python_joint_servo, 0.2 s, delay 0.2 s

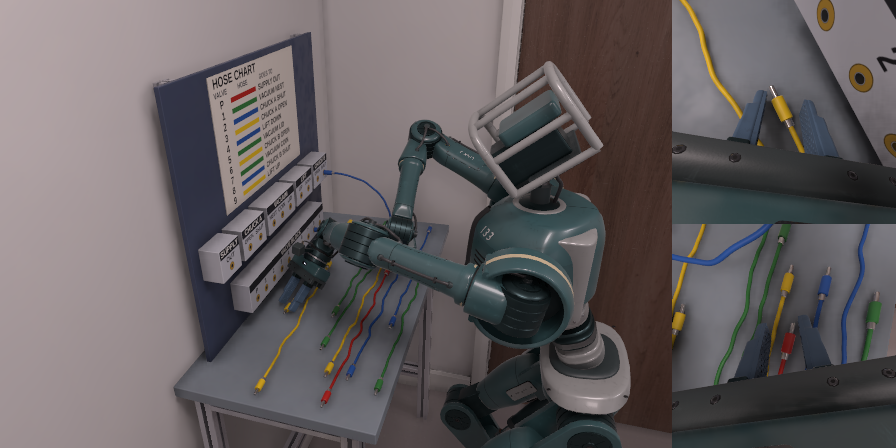R joints 114 20 -120 122 -95 102 -19, 391 -184 876, 29 -63 -72, -91 -42 0, 31. L joints 101 -9 -123 60 -100 88 -58, 590 50 840, 39 56 -73, 81 -58 -1, 37. Torso joints 280. Base. Camera 69 1068 1618, 32 -84 -44, -94 -33 -5
right.servo_j([1.996, 0.348, -2.092, 2.125, -1.658, 1.780, -0.335])
right.gripper.move(0.031)
left.servo_j([1.756, -0.149, -2.145, 1.046, -1.751, 1.545, -1.008])
left.gripper.move(0.037)
torso.move(0.280)
base.move(0.000, 0.000, 0.000)

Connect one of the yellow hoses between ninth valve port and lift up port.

right.servo_j([1.995, 0.348, -2.093, 2.124, -1.659, 1.779, -0.335])
left.servo_j([1.747, -0.147, -2.148, 1.054, -1.764, 1.536, -1.002])
left.gripper.move(0.000)
